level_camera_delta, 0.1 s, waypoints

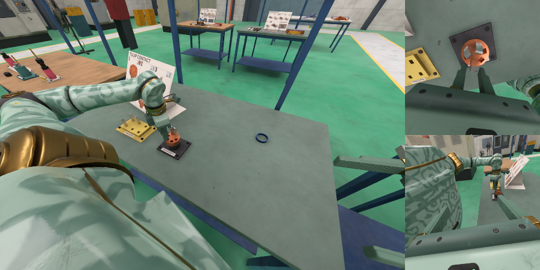R 218 196 65, -93 19 30, 30 -6 95, 110. L -159 405 390, 0 100 0, 50 0 -86, 27. Camera 504, 0 72 69, 100 0 0

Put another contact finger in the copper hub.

R500500500 L500480500500500500500
